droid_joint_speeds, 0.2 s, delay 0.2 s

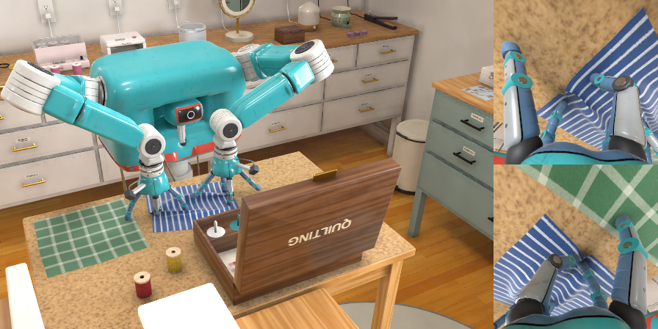R joints 117 58 -117 134 -85 52 106, 328 -185 12, 0 2 -100, -96 28 1, 0, tips 0 -2 121, 76 0 122, 0 12 121, -75 0 122. L joints 110 29 -98 110 -78 63 81, 348 14 12, -1 0 -100, 96 -29 -1, 50, tips 0 37 123, 91 0 113, 0 -27 121, -91 0 113. Torso joints 340. Base. Camera 1396 -550 794, -74 45 -50, 51 86 0

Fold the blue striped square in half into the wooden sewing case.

[0.00, 0.00, 0.00, 0.00, 0.00, 0.00, 0.00, 1.00, 0.000, 0.000, 0.000, 0.000, 0.000, 0.000, 0.000, 0.000, 0.000, 0.000, 0.000, 0.000, 0.00, 0.00, 0.00, 0.00, 0.00, 0.00, 0.00, 0.70, 0.000, 0.026, 0.017, 0.045, 0.000, -0.036, 0.000, -0.045, 0.029, -0.041, 0.000, -0.032, 0.000, 0.000, 0.000, 0.00]
